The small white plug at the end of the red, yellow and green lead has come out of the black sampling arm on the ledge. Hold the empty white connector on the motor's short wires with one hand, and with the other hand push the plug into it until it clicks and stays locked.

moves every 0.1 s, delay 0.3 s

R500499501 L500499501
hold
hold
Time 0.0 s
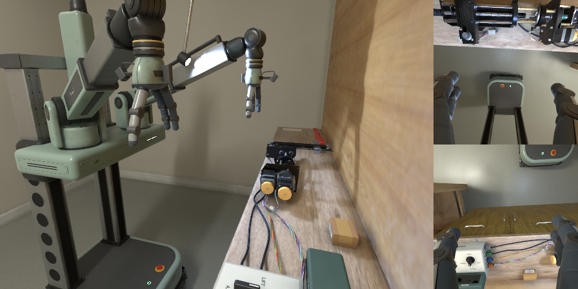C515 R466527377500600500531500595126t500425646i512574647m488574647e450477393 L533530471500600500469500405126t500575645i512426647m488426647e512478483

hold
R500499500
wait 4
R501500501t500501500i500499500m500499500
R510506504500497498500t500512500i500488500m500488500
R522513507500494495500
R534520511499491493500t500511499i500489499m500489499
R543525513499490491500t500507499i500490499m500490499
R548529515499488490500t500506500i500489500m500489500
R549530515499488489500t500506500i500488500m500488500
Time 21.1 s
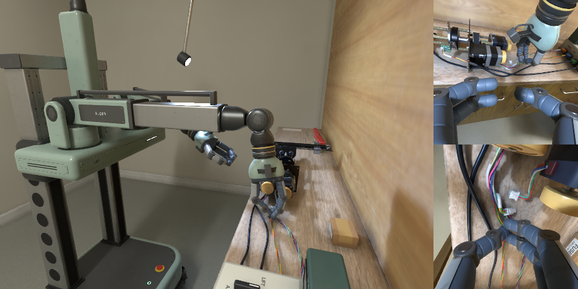C515 R535586391512597479599487498000t500497645i512505645m488505647e505527414 L510566431568550447450479416020t500519629i512482631m488482631e453534483

R497488499
R495488498
R493487497
R492487496
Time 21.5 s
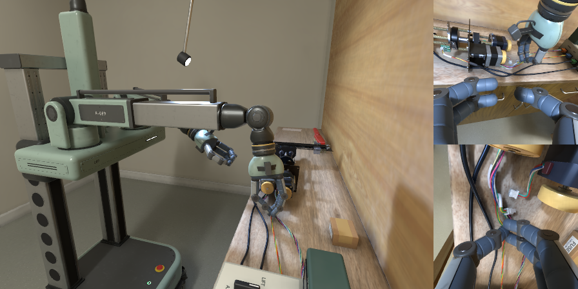C515 R535584391512597479599487498000t500497645i512504645m488505647e504525414 L510566431568550447450479416020t500519629i512482631m488482631e453534483

R493489497
hold
hold
hold
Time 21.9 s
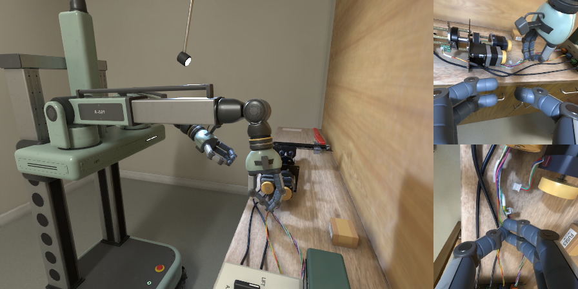C515 R533580390512597479599487498000t500497645i512504645m488505647e503522413 L510566431568550447450479416020t500519629i512482631m488482631e453534483

hold
hold
R497498500501502500500
R494498500502504500500
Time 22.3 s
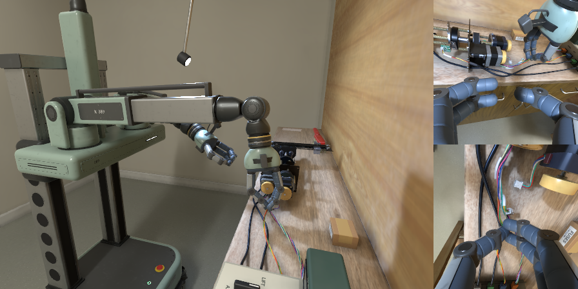C515 R532579390512597479599487498000t500497645i512504645m488505647e502521413 L510566431568550447450479416020t500519629i512482631m488482631e453534483

R491497499504506500500
R489497499505507500500
R488497499505508500500
R487497500505508500500
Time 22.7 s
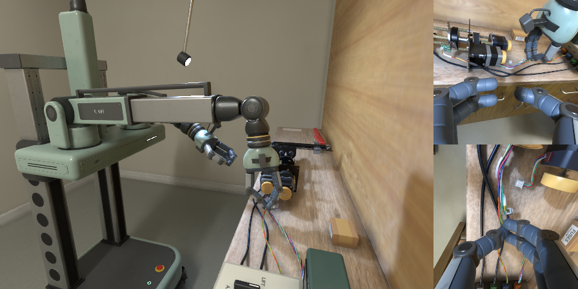C515 R531579390511597480599487495000t500497645i512504645m488505647e501520413 L510566431568550447450479416020t500519629i512482631m488482631e453534483

R487497500505509500500
R487497500505509500500
R487497499505508500500
R486497499505508500500
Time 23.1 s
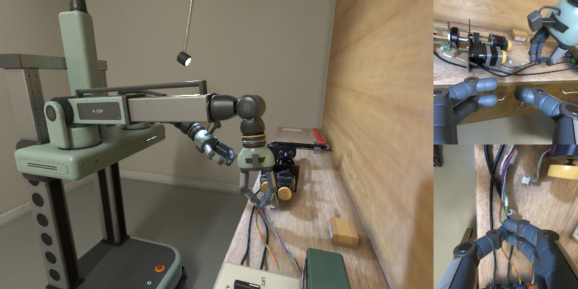C515 R526578390510598485598488485000t500497645i512504645m488505647e498519410 L510566431568550447450479416020t500519629i512482631m488482631e453534483

R487497499505508500500
R488497500505508500500
R490497500504506500500
R493498500502504500500
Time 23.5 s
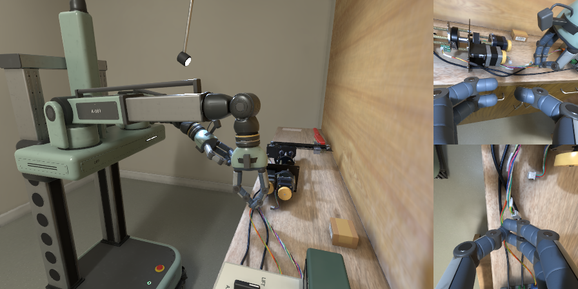C515 R522577389509599490596489474000t500497645i512504645m488505647e495518407 L510566431568550447450479416020t500519629i512482631m488482631e453534483

R496498500501503500500
hold
hold
R500499500
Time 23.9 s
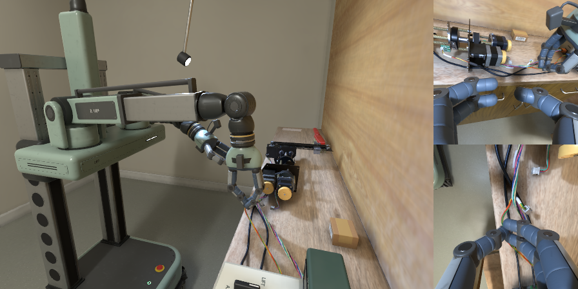C515 R519577389508599494594490467000t500497645i512504645m488505647e492518405 L510566431568550447450479416020t500519629i512482631m488482631e453534483

hold
hold
hold
hold
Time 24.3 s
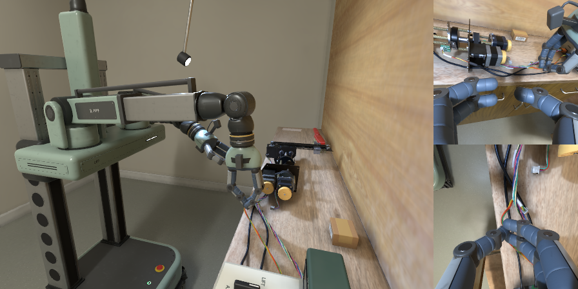C515 R518577389508599494593490465000t500497645i512504645m488505647e491518405 L510566431568550447450479416020t500519629i512482631m488482631e453534483

hold
hold
hold
hold
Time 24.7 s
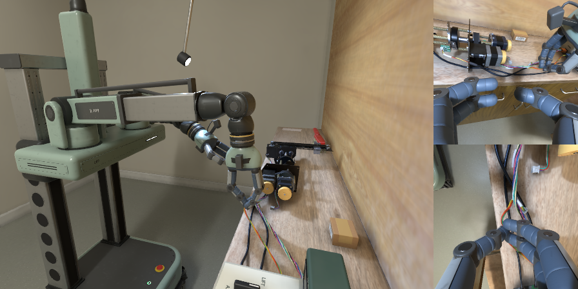C515 R518577389508599494593490465000t500497645i512504645m488505647e491518405 L510566431568550447450479416020t500519629i512482631m488482631e453534483

hold
hold
hold
hold
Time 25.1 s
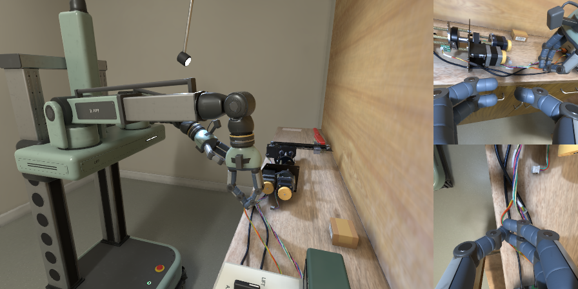C515 R518577389508599494593490465000t500497645i512504645m488505647e491518405 L510566431568550447450479416020t500519629i512482631m488482631e453534483

hold
hold
hold
hold
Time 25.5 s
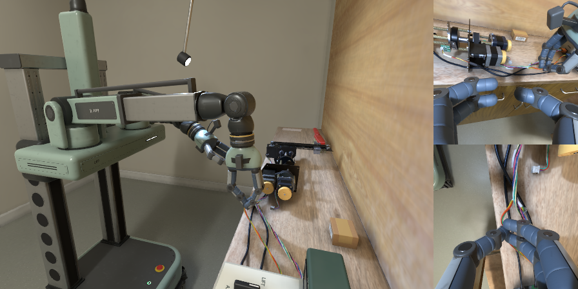C515 R518577389508599494593490465000t500497645i512504645m488505647e491518405 L510566431568550447450479416020t500519629i512482631m488482631e453534483

hold
hold
hold
hold
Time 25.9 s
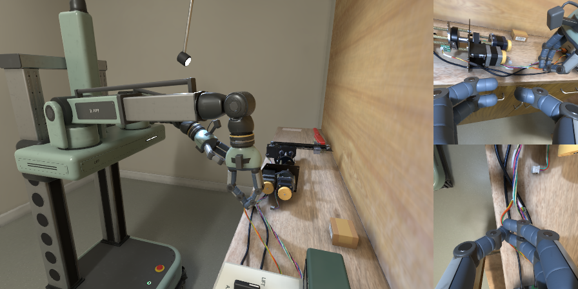C515 R518577389508599494593490465000t500497645i512504645m488505647e491518405 L510566431568550447450479416020t500519629i512482631m488482631e453534483

hold
hold
hold
R497499500
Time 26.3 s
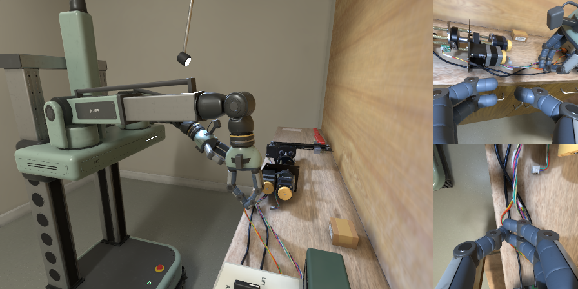C515 R518577389508599494593490465000t500497645i512504645m488505647e491518405 L510566431568550447450479416020t500519629i512482631m488482631e453534483

R494499499
R490500499
R488500498
R487500498
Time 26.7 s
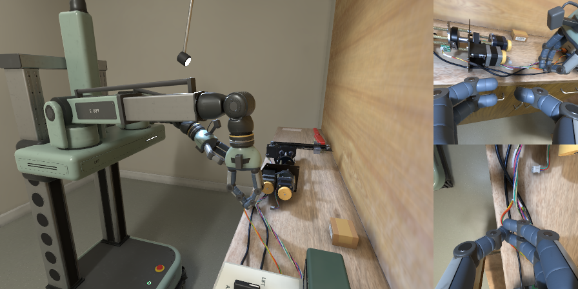C515 R518577389508599494593490465000t500497645i512504645m488505647e491518405 L510566431568550447450479416020t500519629i512482631m488482631e453534483

R487500498
R487500498
R487500498
R487500498
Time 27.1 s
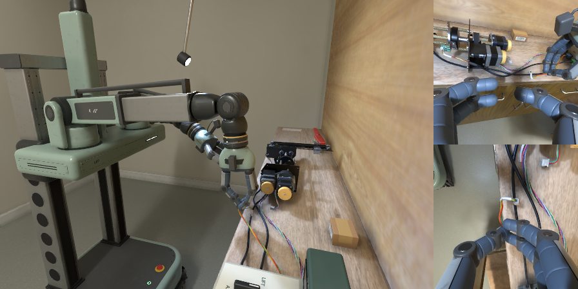C515 R514577388508599494593490466000t500497645i512504645m488505647e488518404 L510566431568550447450479416020t500519629i512482631m488482631e453534483

R488500498
R490500499
R493500500
R496499501
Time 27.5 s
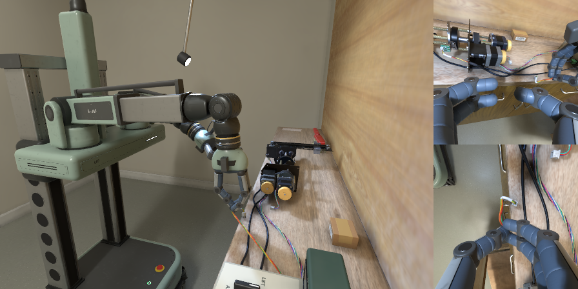C515 R509578387508599494593490465000t500497645i512504645m488505647e483518404 L510566431568550447450479416020t500519629i512482631m488482631e453534483

R498499501500500500500
hold
hold
hold
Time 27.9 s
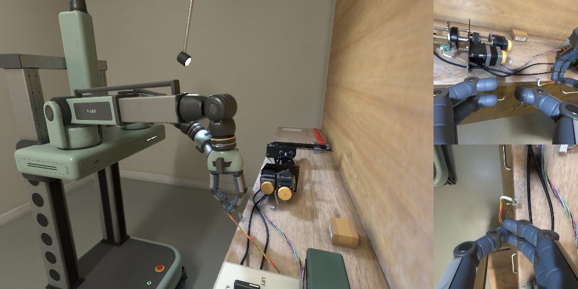C515 R507578386508599494593490466000t500497645i512504645m488505647e481519403 L510566431568550447450479416020t500519629i512482631m488482631e453534483

hold
R500497502 L498499500506505496500t500511501i500488500m500488500
R501494502 L496500499513511491500t500513500i500487500m500487500
R501492502 L494500498521518486500
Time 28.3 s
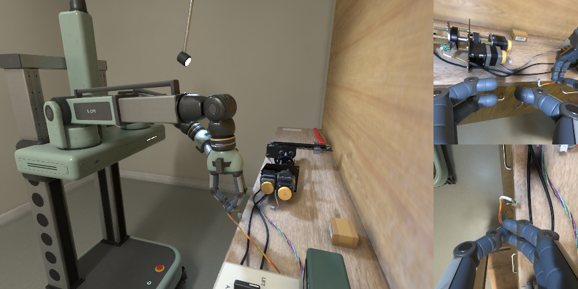C515 R507578386509599494593490466000t500497645i512504645m488505647e480519403 L510566431568550447450479416020t500519629i512482631m488482631e453534483

R502490502 L493501496525523482500
R502490501 L493502495527526480500
R502490501 L493502494527527479500
R502490501 L493502494527528479500
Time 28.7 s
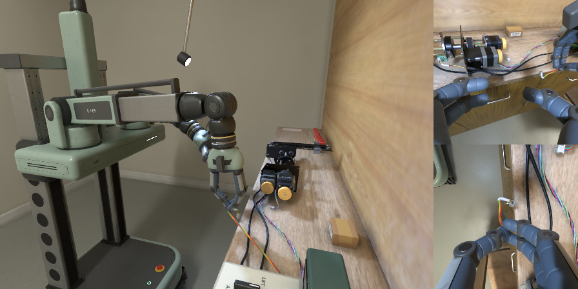C515 R507576386509599494593490466000t500497645i512504645m488505647e481518403 L509567430566552446437500422044t500531630i512470631m488470631e453534483

R502490501 L493502494527528478500
R503489501 L493501494526528478500
R503489501 L492501493525529477500
R503489501 L492500493524529477500
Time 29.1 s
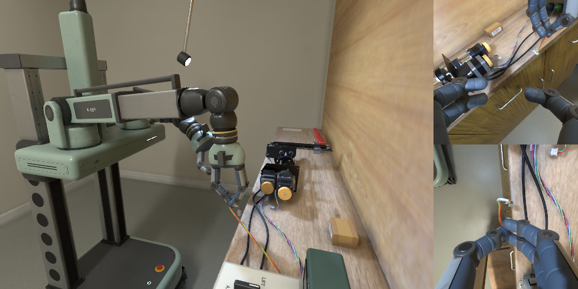C515 R508573386508599494593490466000t500497645i512504645m488505647e481515403 L506568428561554442421539453046t500532629i512469631m488469631e453533483

R502490501500498500500 L492500493524530477500
R503491501499494501500 L492500493523530476500
R504492501499490502500 L491500493522530476500
R505492502498485503500 L491499493521530475500
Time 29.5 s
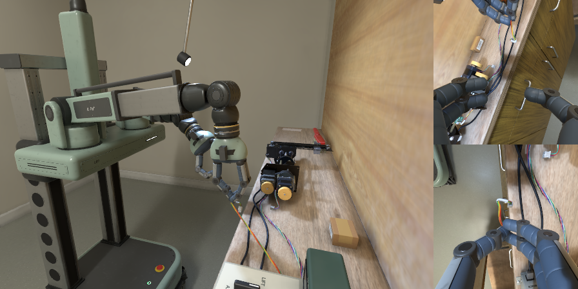C515 R509570386509599494593490466000t500497645i512504645m488505647e482512403 L503568425556556439428569497046t500532629i512469631m488469631e453533482

R506493501498482504500 L492499492521530474500
R506493501497480504500 L497499489520530474500
R506494501497480504500 L501499485519530474500
R505494501497480503500 L508499480518530473500
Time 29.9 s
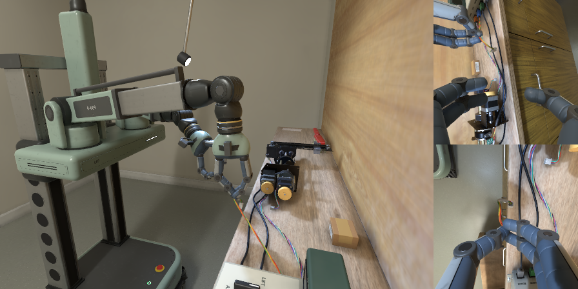C515 R510568386507600493597492479000t500497645i512504645m488505647e484510403 L500569422550558435457581539046t500532629i512469631m488469631e454532481

R505494500497480503500 L512500477518530472500
R505494500497480504500 L515500475517530472500
R506494500497480504500 L515500474517530472500
R506494501497481504500 L516499474516530471500
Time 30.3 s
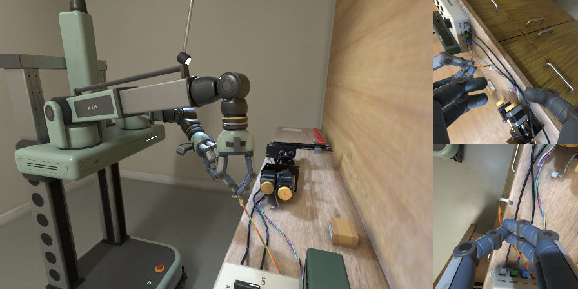C515 R512566386505600491600496503000t500497645i512504645m488505647e488509404 L501569416544558432503575566046t500532629i512469631m488469631e457532478

R506495501497482503500 L516498475515530470500
R504496501498485503500 L516498475514530470500
R503497501498489502500 L515498477512528471500
L512498481509522477500
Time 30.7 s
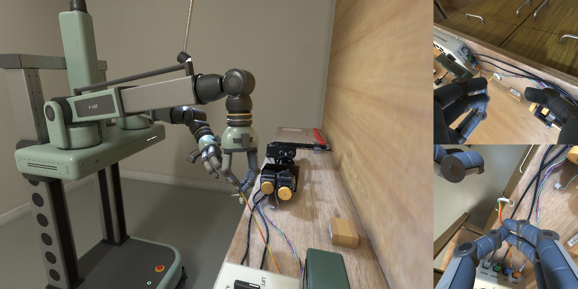C515 R514564386502599488596501527000t500497645i512504645m488505647e491507404 L506569407539558429550551569046t500532629i512469631m488469631e465532471

R500498500 L508498488506515484500
L504498494503508491500
hold
hold
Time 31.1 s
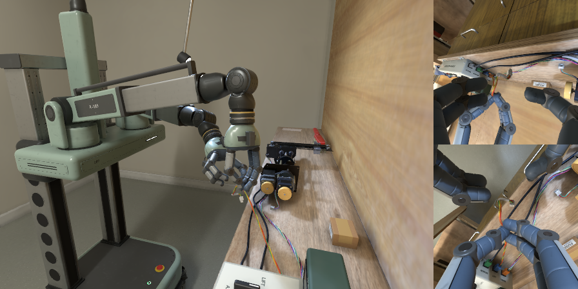C515 R515563386502599487592504539000t500497645i512504645m488505647e492506406 L511569399534557425582521554046t500532629i512469631m488469631e473533464

hold
L501504498498499504500
L502508495496497507500
L502511493495496510500
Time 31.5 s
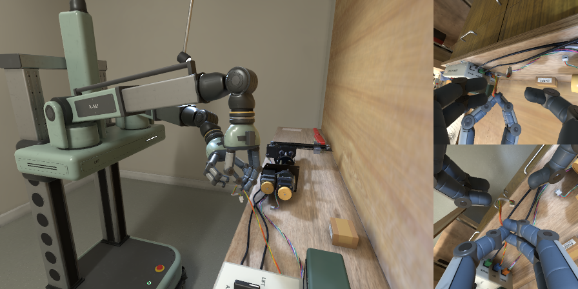C515 R515563385502599486592504539000t500497645i512504645m488505647e492506406 L512568398534556425585516550046t500532629i512469631m488469631e475533463

L502511492495496510500
L502510491
L503509490498499504500
L504508489
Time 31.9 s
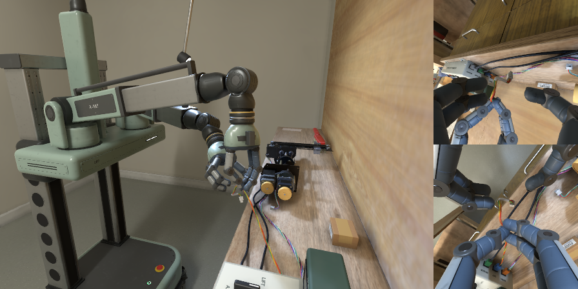C515 R515563385502599486592504539000t500497645i512504645m488505647e492506406 L513571396532556423582525552046t500532629i512469631m488469631e476535462

L504506490
L504505492
L503504494t500497500i500502500m500502500
L503503497i500503499m500503499
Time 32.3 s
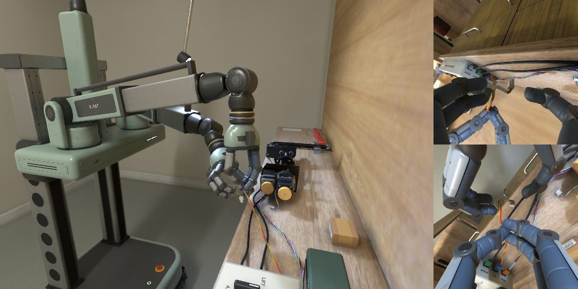C515 R515563385502599486592504539000t500497645i512504645m488505647e492506406 L514575392530555422580530552046t500532629i512469631m488469631e479538459

L503501499t500497500i500505500m500505500
Lt500496499i500502499m500502499
L503499501t500492498i500505499m500505499
Lt500496500i500504500m500504500
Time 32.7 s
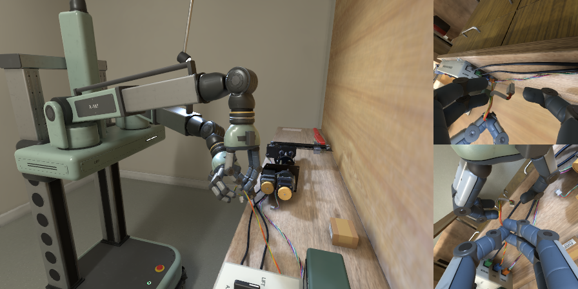C515 R515563385502599486592504539000t500497645i512504645m488505647e492506406 L515577390530555422580530552042t500530629i512471630m488471630e480540457

L502498501t500498501i500504501m500504501
L502498501t500499501i500504501m500504501
L503498501t500498500i500505500m500505500
L502498501t500497500i500505500m500505500
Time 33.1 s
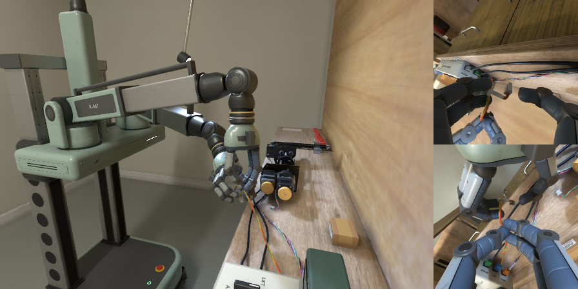C515 R515563385502599486592504539000t500497645i512504645m488505647e492506406 L516577390530555422580530552032t500524629i512476630m488476630e481540457

L502498500t500497500i500505500m500505500
L501497500t500497500i500505500m500505500
Lt500497500
Lt500496500
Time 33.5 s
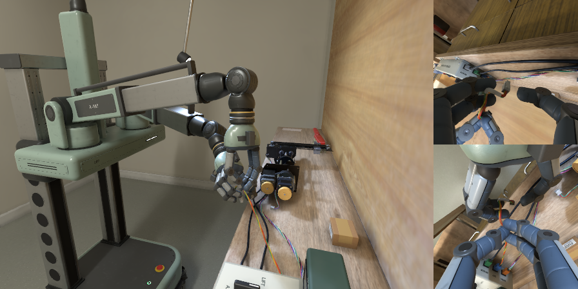C515 R515563385502599486592504539000t500497645i512504645m488505647e492506406 L517576391530555422580530552025t500522629i512481630m488481630e482540457

Lt500496500
Lt500498499i500502499m500502499
Lt500496497i500505498m500505498
Lt500499500i500501500m500501500
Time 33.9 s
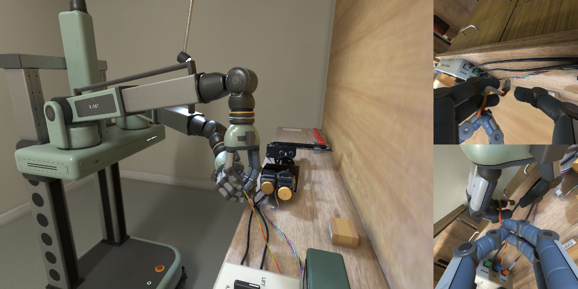C515 R515563385502599486592504539000t500497645i512504645m488505647e492506406 L517576390530555422580530552017t500519630i512485630m488485630e482540457

Li500498501m500498501
hold
Li500498501m500498501
hold
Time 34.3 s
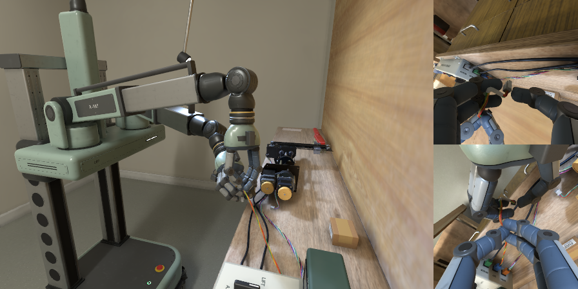C515 R515563385502599486592504539000t500497645i512504645m488505647e492506406 L517576390530555422580530552011t500516628i512488630m488488630e482540457

hold
hold
hold
L500499500
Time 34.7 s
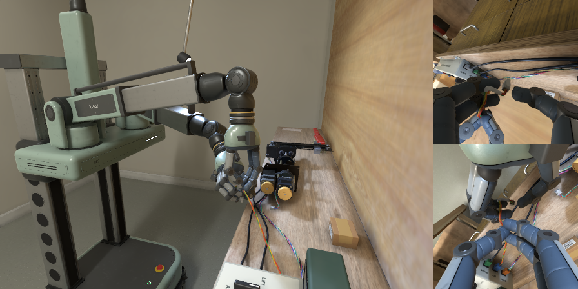C515 R515563385502599486592504539000t500497645i512504645m488505647e492506406 L517576390530555422580530552014t500516629i512485631m488485631e482540457

L501499500t500495500i500505500m500505500
hold
Lt500495500i500505500m500505500
Lt500496500i500505500m500505500
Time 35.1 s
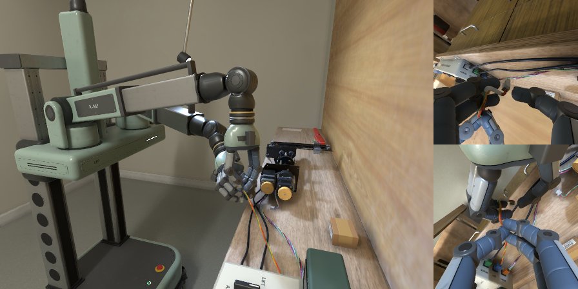C515 R515563385502599486592504539000t500497645i512504645m488505647e492506406 L517576390530555422580530552014t500516629i512485631m488485631e482540456

Lt500497500i500505500m500505500
Lt500502500i500500499m500505500
Li500500499m500506500
Lm500506500
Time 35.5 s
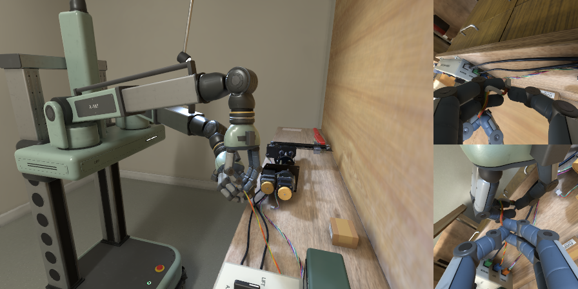C515 R515563385502599487592504539000t500497645i512504645m488505647e492506406 L517576390530555422580530552003t500511630i512490631m488491631e482540456

Lm500506500
Lt500494497i500505498m500504497
Lt500488493i500509495m500507494
Lt500486492i500511494m500508493
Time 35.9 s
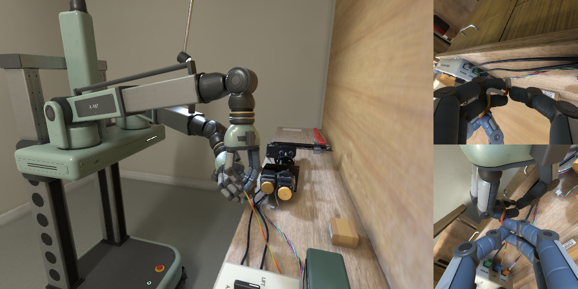C515 R515563385502599487592504539000t500497645i512504645m488505647e492506406 L517576390530555422580530552002t500513630i512490631m488497632e482540456

Li500511494
Lt500489493i500512494
Lt500489493
hold
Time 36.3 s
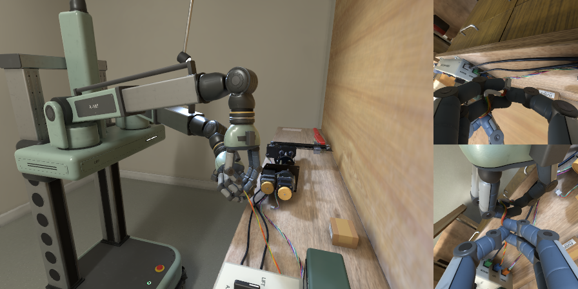C515 R515563386502599487592504539000t500497645i512504645m488505647e492506406 L517576390530555422580530552000t500508628i512491631m488501628e482540456

hold
Rt500519488i500488494m500483491
Rt500506495i500498498m500494496
Rt500491500i500508501m500507499
Rt500485501i500512502m500512500
Rt500483502i500513503m500513501
Rt500489502i500511502m500511501 Lt500490494i500512494m500505497
Rt500497500i500508501m500507500 Lt500494496i500509496m500502499
Lt500495497i500508497
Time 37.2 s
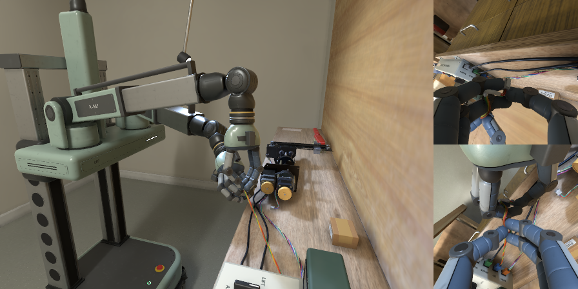C515 R515563385502599486592504539001t500491644i512509645m488510646e492506406 L517576390530555422580530552000t500508628i512491631m488501628e482540456

Rm500501499
Rt500501500m500499499 Lm500502499
R501498499i500501500m500498499
R502495497i500499500m500497500
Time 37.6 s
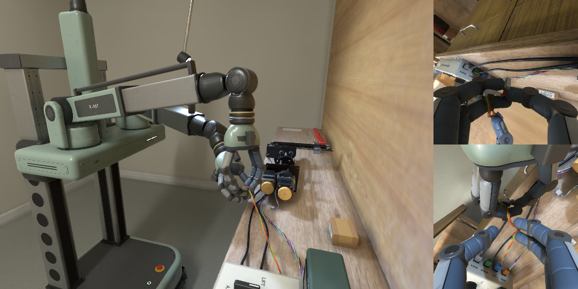C515 R515563385502599486592504539022t500481645i512520647m488521647e492506406 L517576390530555422580530552000t500508629i512491631m488501629e482540456

R503493494501500499500t500503500i500495500m500496500
R505492491501502499500i500495500m500496500
R507493492502505496500t500502500i500495500m500496500 L499499500501500497500
R510497495503509493500t500502499i500498499m500499500 L498499501503501493500
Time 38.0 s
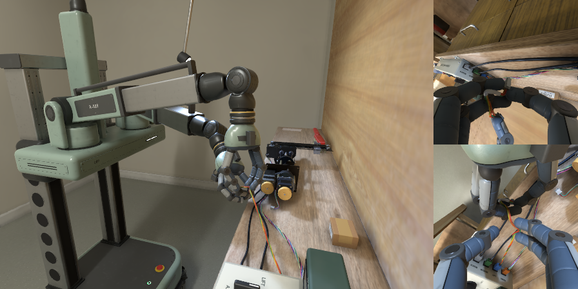C515 R516563385502599487592504539021t500482645i512520647m488521646e493506405 L517576390530555422580530552000t500509629i512491631m488501629e482540456

R512501499504513490500t500507498i500495498m500496499 L496500502506501489500
R513504501505515489500t500502500i500498500m500499500 L495501503508502485500
R513505502506516489500t500504499i500496499m500496499 L494502503509502482500
R513506502506516488500t500496501i500502501m500499501 L494503503509503481500
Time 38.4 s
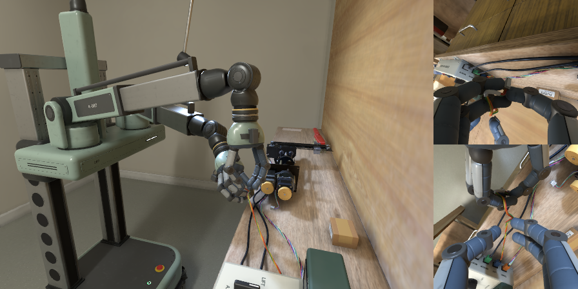C515 R518561382505599489594499534014t500485645i512515647m488516646e493504402 L517576390532555423581527552000t500509629i512491631m488501629e481540456

R512506503506517489500t500499500i500501500m500501500 L493504503510503480500
R511507504507517491500t500503500i500498500m500499500 L494505504510504480500
R510507506507518494500t500501500i500499500m500499500 L493505503509505480500
R510507507508518496500t500504499i500497499m500496499 L493505504509505480500
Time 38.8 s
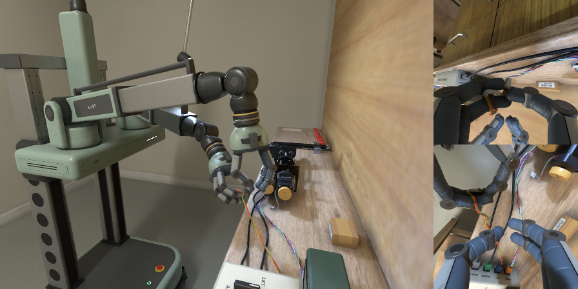C515 R523563383517598493598485515007t500489644i512512646m488514646e491506399 L515577391541556428585505552000t500509629i512491631m488501629e475540455

R509507508508518498500t500497501i500501501m500499501 L493504504509505481500
R509508508509518499500 L493505504509506481500
R508509508509519499500 L495504504510506482500
R508509508509519499500 L495504502512506483500
